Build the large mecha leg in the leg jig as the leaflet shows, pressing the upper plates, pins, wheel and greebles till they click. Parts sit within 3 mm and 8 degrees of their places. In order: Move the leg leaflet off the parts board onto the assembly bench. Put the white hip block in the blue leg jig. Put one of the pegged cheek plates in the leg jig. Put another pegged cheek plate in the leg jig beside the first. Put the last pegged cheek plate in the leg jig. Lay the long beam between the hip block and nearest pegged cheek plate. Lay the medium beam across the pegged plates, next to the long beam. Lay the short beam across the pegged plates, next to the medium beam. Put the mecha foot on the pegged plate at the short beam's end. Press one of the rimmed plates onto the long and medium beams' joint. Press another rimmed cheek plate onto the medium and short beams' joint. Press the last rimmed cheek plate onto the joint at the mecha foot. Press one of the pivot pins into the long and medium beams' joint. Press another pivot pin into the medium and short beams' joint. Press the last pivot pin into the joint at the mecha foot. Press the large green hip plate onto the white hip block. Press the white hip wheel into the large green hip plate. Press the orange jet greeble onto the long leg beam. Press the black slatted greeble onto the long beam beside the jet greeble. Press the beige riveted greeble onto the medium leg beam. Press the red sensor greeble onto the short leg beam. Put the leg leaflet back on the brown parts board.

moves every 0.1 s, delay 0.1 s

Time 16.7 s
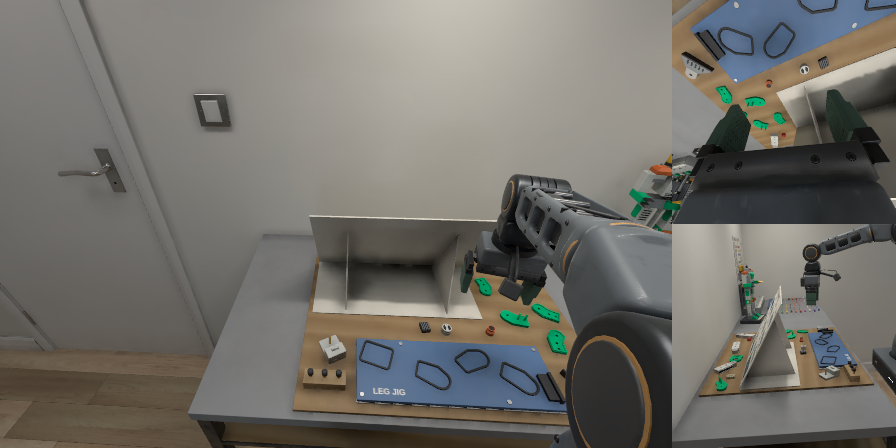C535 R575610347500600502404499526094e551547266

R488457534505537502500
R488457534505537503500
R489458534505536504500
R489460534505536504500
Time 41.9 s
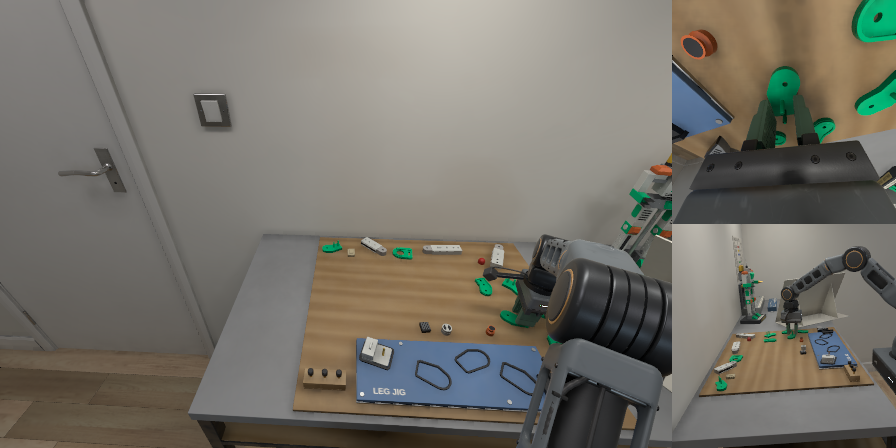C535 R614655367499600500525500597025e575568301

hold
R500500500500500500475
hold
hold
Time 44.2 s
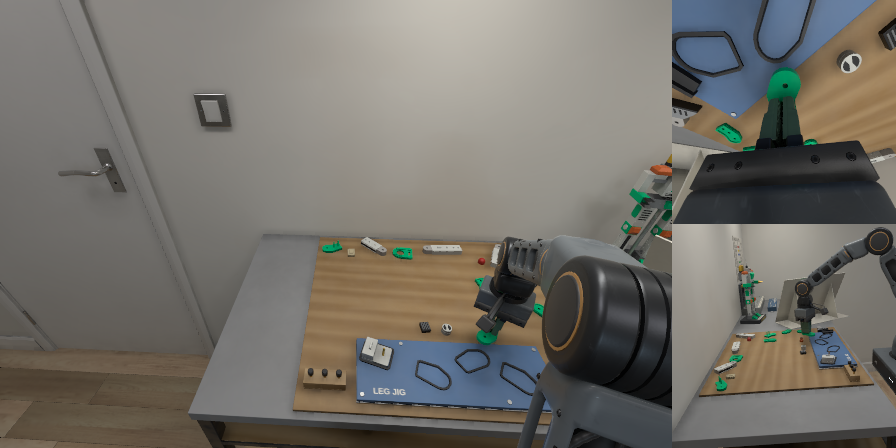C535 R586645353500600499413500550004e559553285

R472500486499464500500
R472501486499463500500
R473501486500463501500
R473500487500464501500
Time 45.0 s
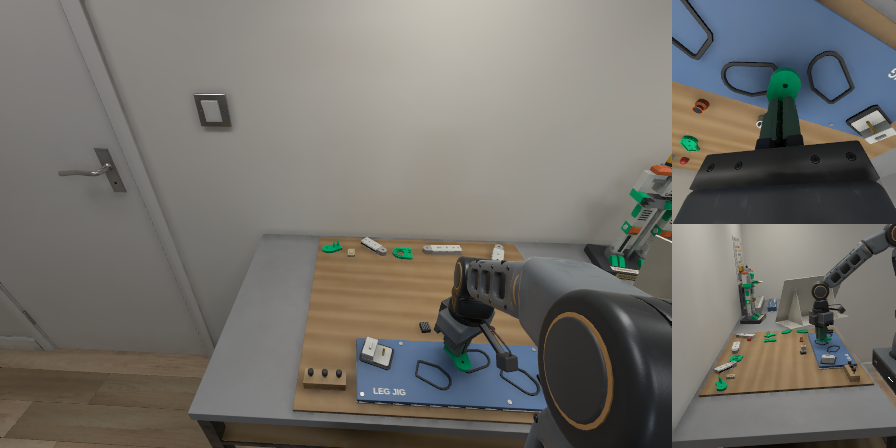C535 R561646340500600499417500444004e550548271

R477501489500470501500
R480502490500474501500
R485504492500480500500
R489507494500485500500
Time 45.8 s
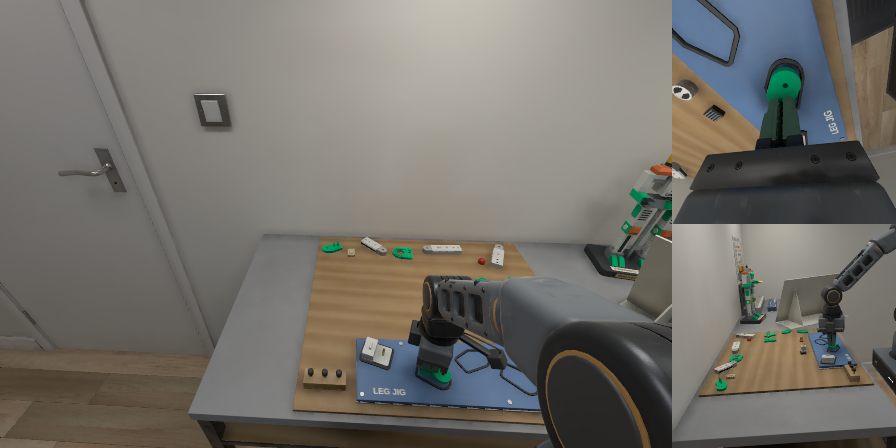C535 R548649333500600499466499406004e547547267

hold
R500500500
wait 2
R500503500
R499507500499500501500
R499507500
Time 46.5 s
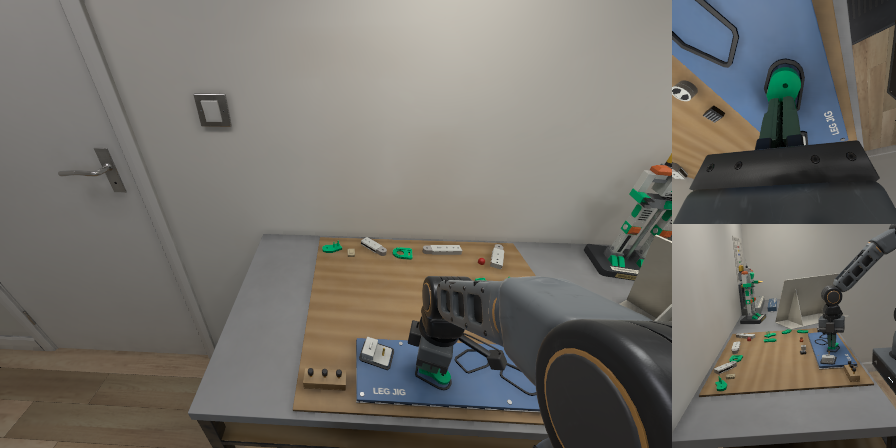C535 R548649333500600499465499406004e547547267

R500504500
R500502500
R500501500
hold
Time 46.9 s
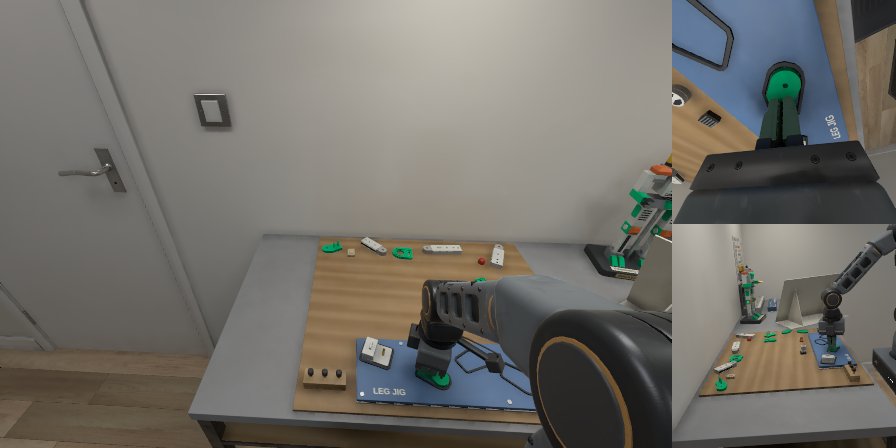C535 R548651333499600499465498406004e547547269

hold
R500501500500500500513
hold
hold
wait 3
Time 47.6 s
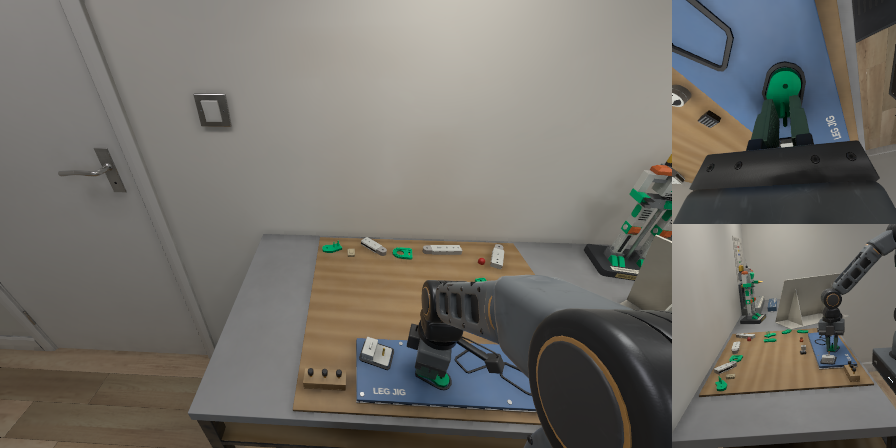C535 R548652333499600499465498406017e547547269

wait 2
R500490500
R500478501500501500523
R497468508502509500500
R493466517503518501500
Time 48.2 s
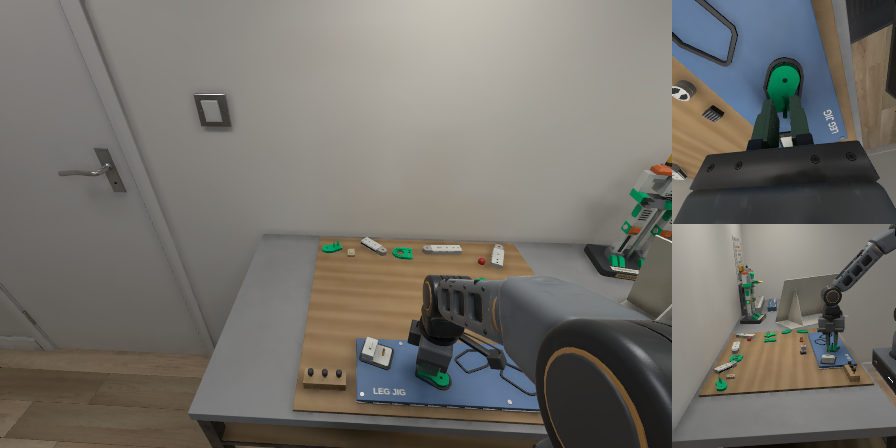C535 R548647333499600499465498406017e547547266

R488477526503527503500
R485492533504534504500
R484500536504537505500
R484501536505538506500
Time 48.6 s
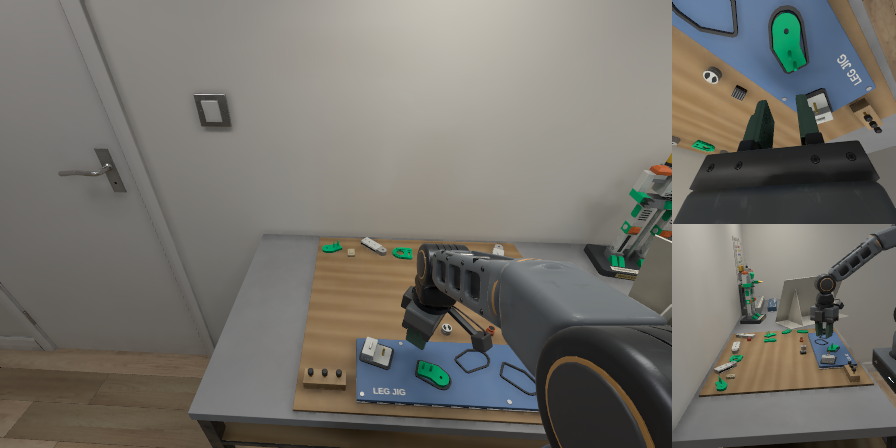C535 R543637343497600504432501427035e547547267

R485501535504538507500
R484501536504538508500
R484501536504537508500
R484500535503537509500
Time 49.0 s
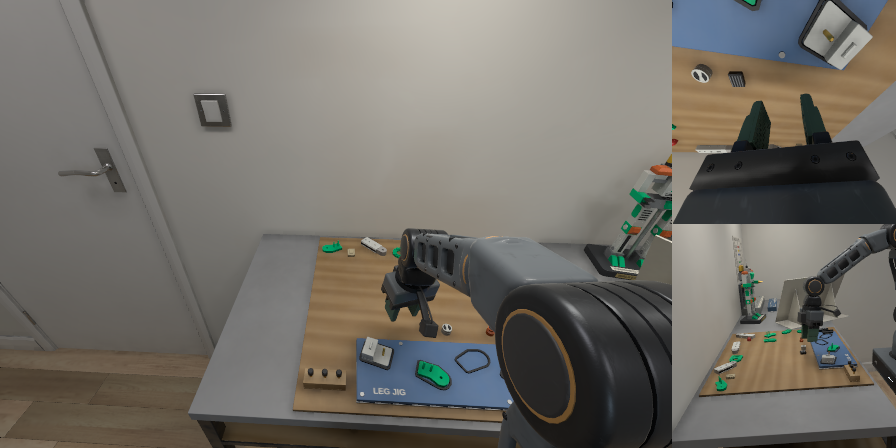C535 R536637359492599513403495476040e545549278

R485500535502537510500
R485500536502537511500
R484500536502537512500
R484500535502536513500
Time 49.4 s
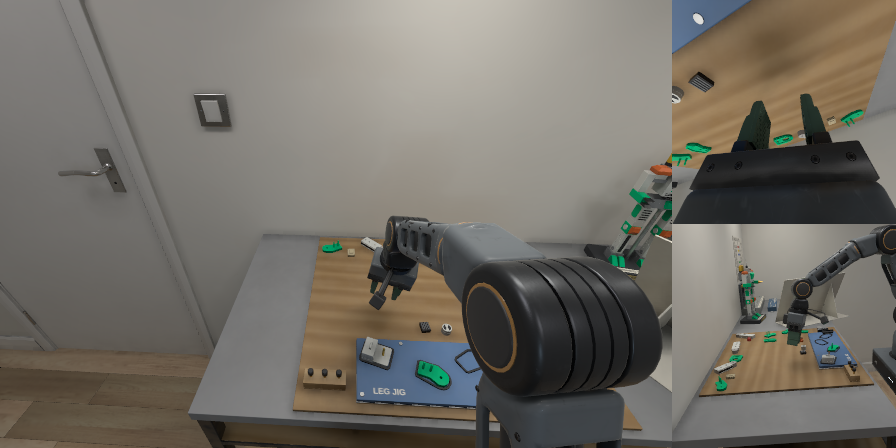C535 R529637375488597521407482532040e543553288

R484501535502536513500
R484501536501536514500
R484500536500536515500
R485500536500535516500
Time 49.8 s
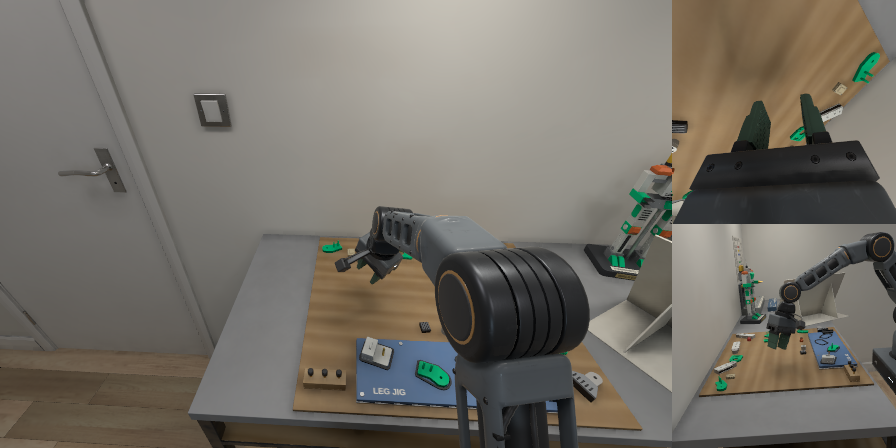C535 R521638390484594530443466575040e541559298

R485500536500535517500
R484500535500535517500
R484500535499534518500
R484500536499533519500
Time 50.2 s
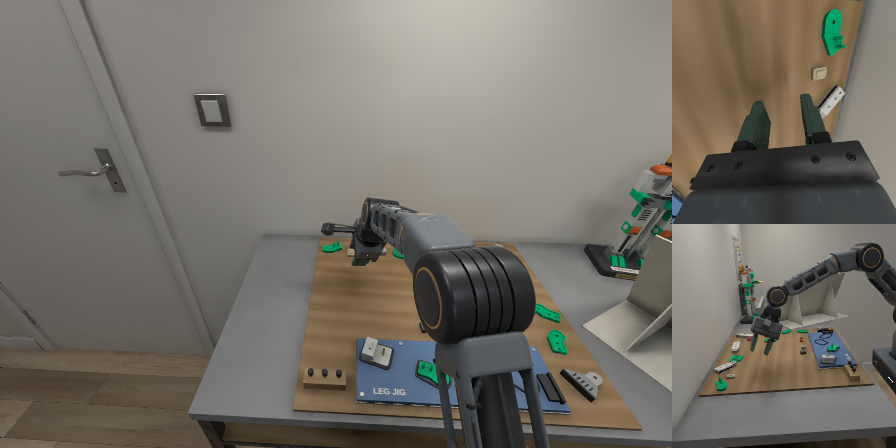C535 R514637406480590539498460592040e538567307

R485500536498533520500
R485500535498533520500
R485500535498532521500
R485500534498530521500
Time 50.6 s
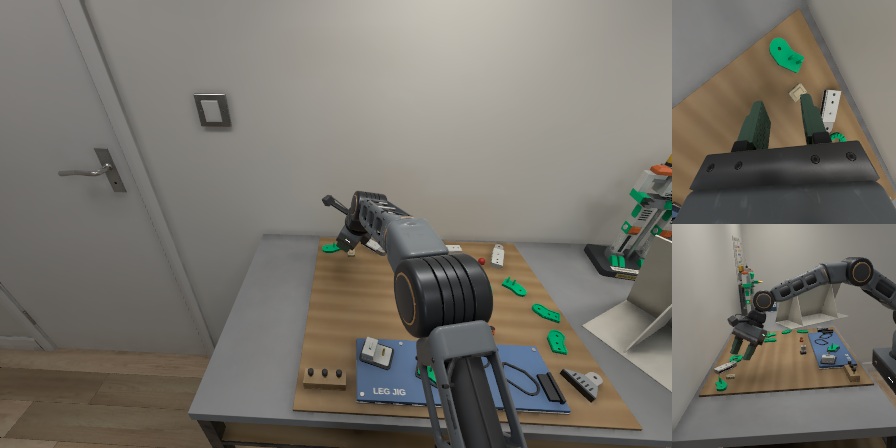C535 R507637421476585546554472580040e535579317

R486503531497527519500
R488507527498523517500
R493514518499516512500
R497518509500508506500
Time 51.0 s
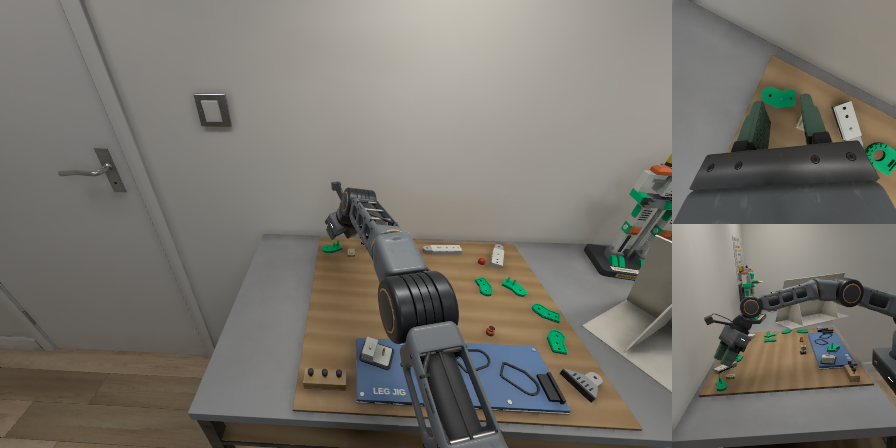C535 R501638433473581552584493554040e532596326

R499514504500503503500
R499508502500501501500
hold
hold
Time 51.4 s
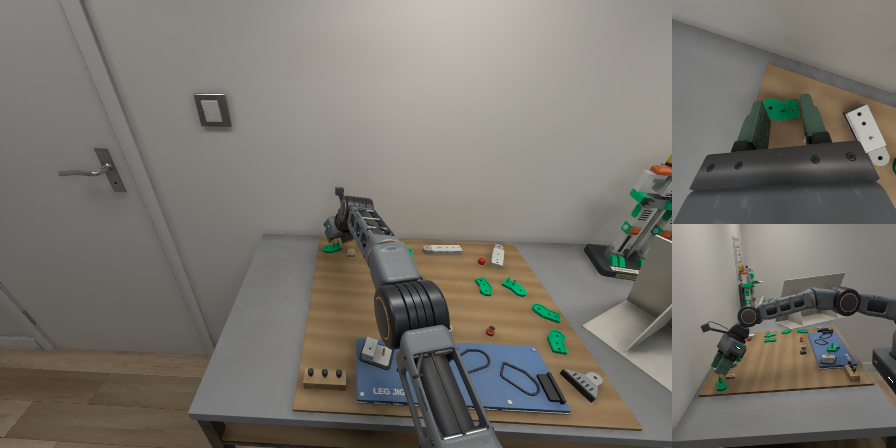C535 R500645437472579554590502544040e532601328

hold
hold
hold
R500505502500498500500
R500510504500497500500
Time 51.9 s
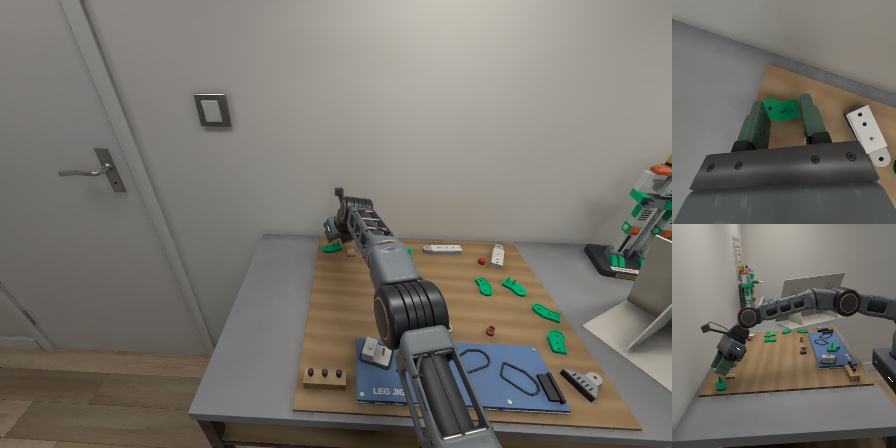C535 R500645437472579554590501544040e532601328

R501513504
R500512502
R500511500
R500509500
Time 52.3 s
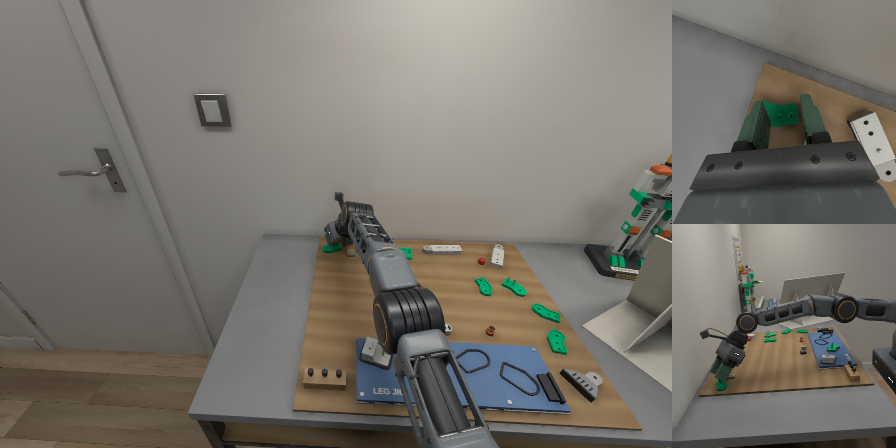C535 R500650439471579554589501546040e532607329

R500505500
hold
hold
R500499500500500500460
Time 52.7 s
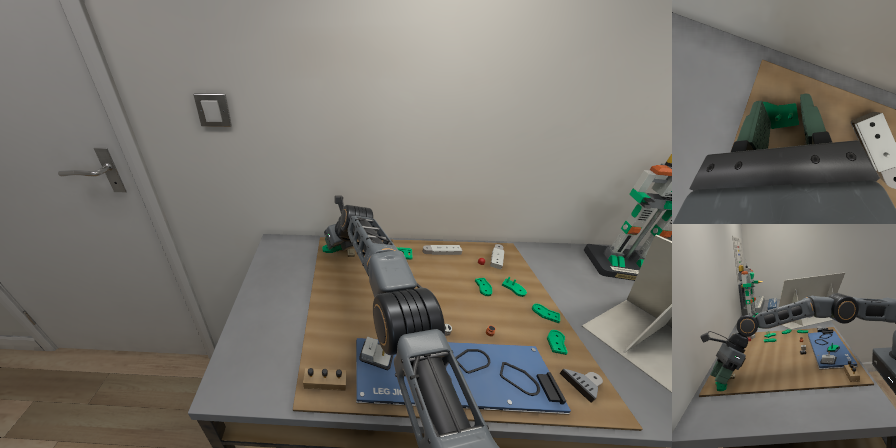C535 R500652439471579554589501546040e532607329

hold
hold
hold
hold
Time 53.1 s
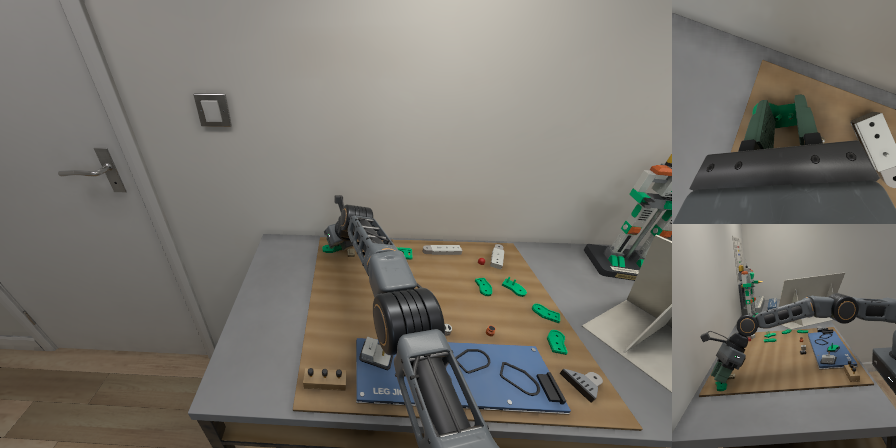C535 R500652439471579554589501546028e532607329

hold
hold
hold
R500490499
R502479496500498499500
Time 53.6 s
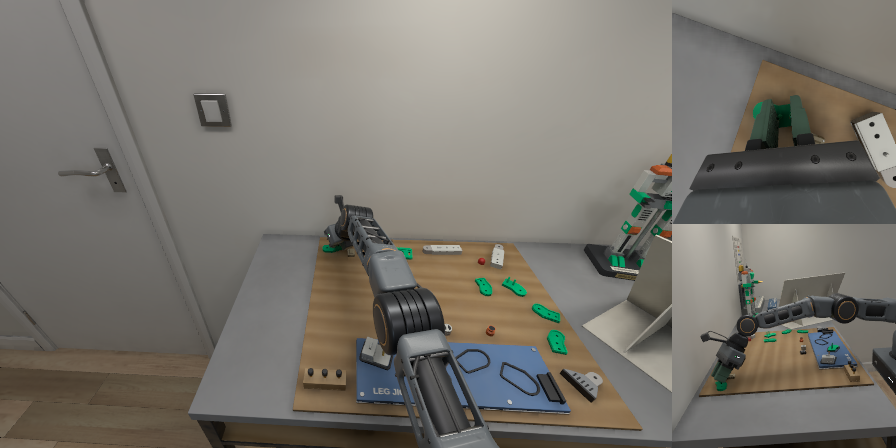C535 R500652439471579553589501546018e532607329

R508469488499493493500
R514468478498486487500
R520479469497478482500
R525494463495472479500
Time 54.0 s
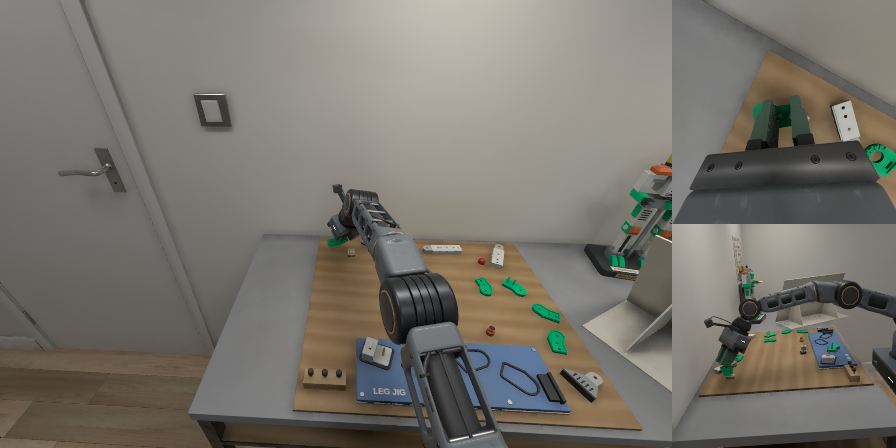C535 R503640433473582550582493556018e533595326

R528502461494469478500
R529502459493467479500
R528502459492466481500
R527502460491466482500
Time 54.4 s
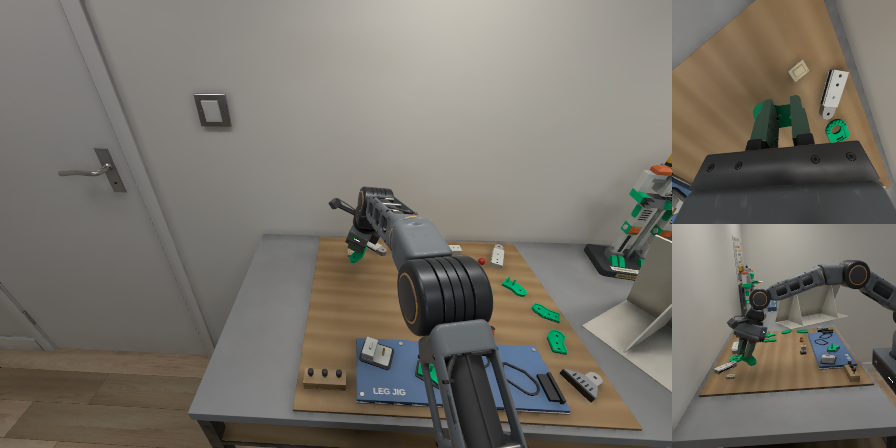C535 R516639415483593531537477590018e537579318

R528502460490466484500
R529501459489465485500
R529501459488464487500
R528502459487464489500
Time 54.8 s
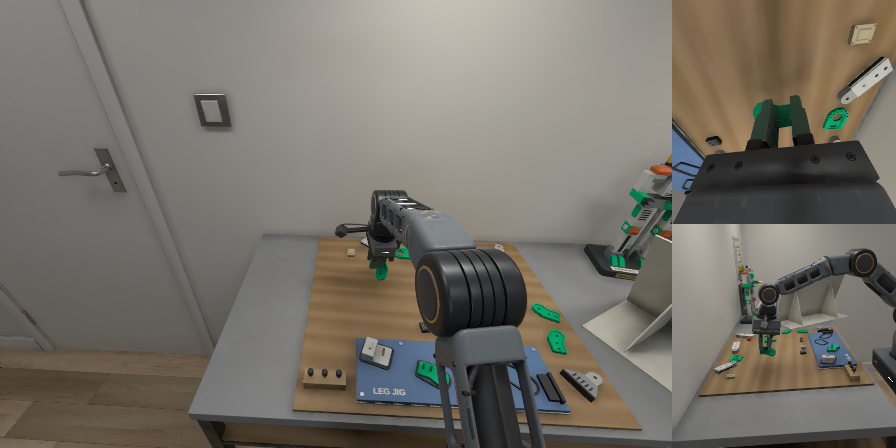C535 R529640397494599512482487598018e541570311

R528502460486464492500
R528501460485464493500
R529500459485464495500
R528500459484464497500
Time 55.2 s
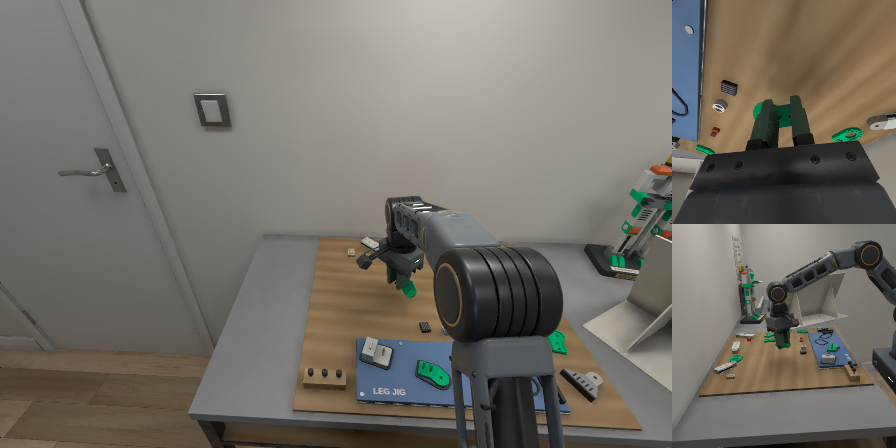C535 R541640379505600492433510574018e544564305

R528500460482465498500
R528500461481465500500
R528500460480465502500
R528500460480466503500
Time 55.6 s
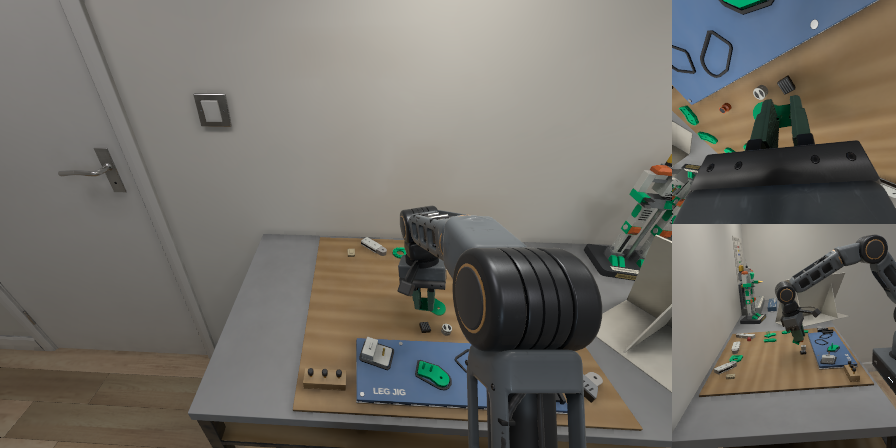C535 R554640362516595472406523525018e547560299

R528500460479467505500
R528499461479469507500
R525501466480473507500
R521504470482477507500
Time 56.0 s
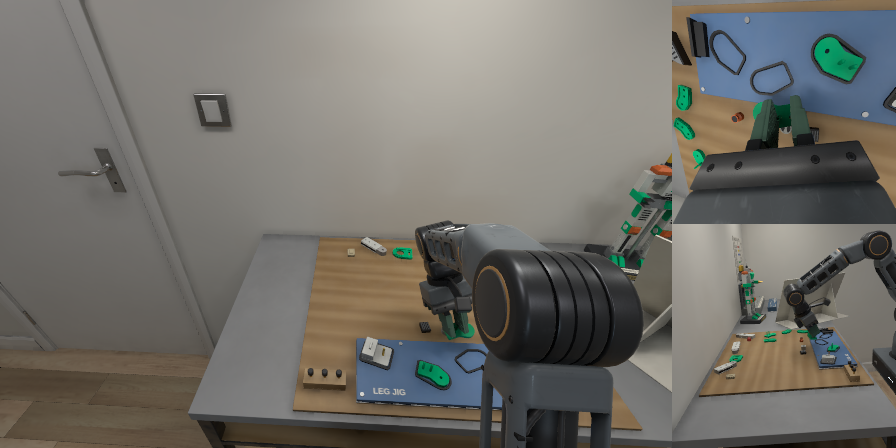C535 R564640347525587457404516478018e549557294

R515509479487484505500
R510514487491490503500
R504513494495495502500
R501508498
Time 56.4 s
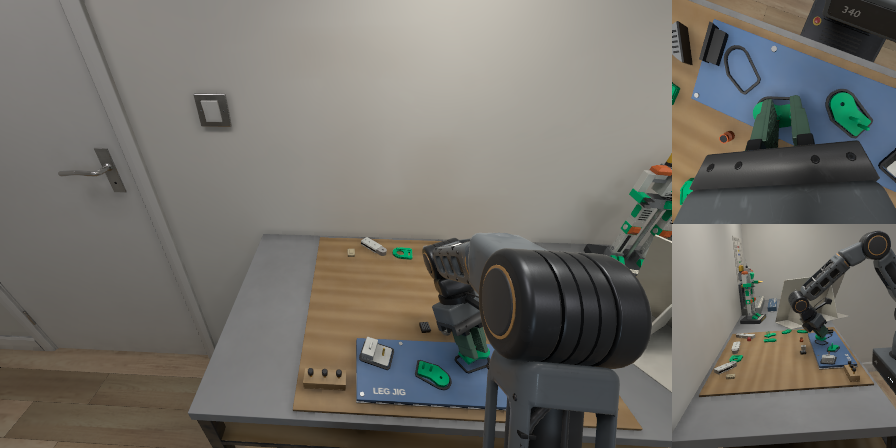C535 R572644337531578446413500451018e551557294

hold
hold
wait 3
R500504500
R500507500
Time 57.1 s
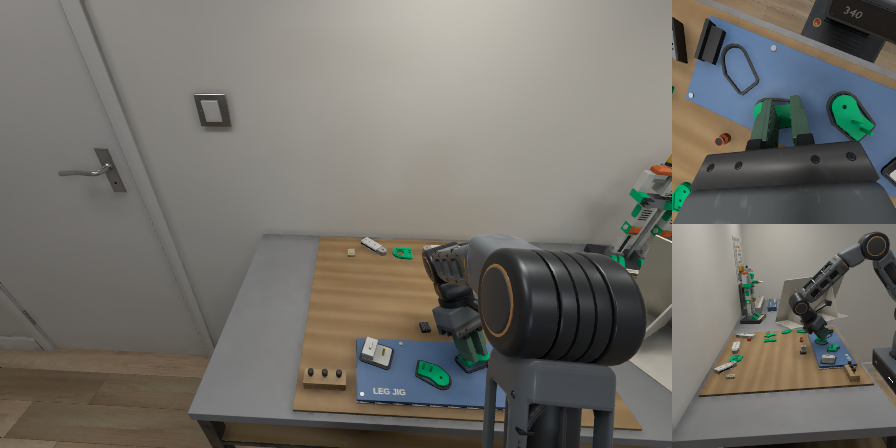C535 R572646336531578446413500451018e551557295

R500507500
R500505500
hold
hold
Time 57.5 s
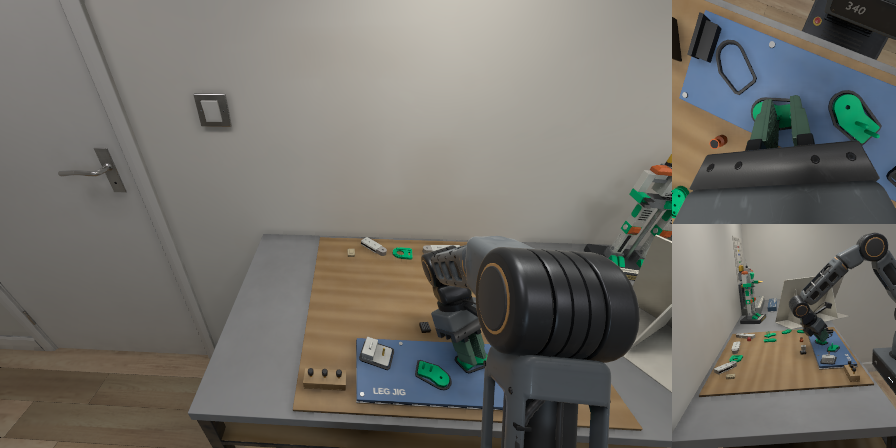C535 R572648337531578446413500451018e551558296

R500500500501499500514
hold
R500500500500500500500
hold
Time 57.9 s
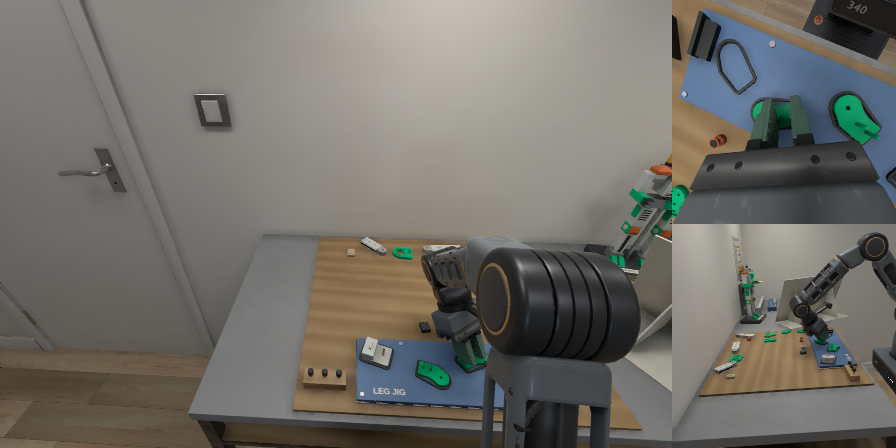C535 R572648336531579447413500450018e551558296

hold
hold
hold
hold
R500490500
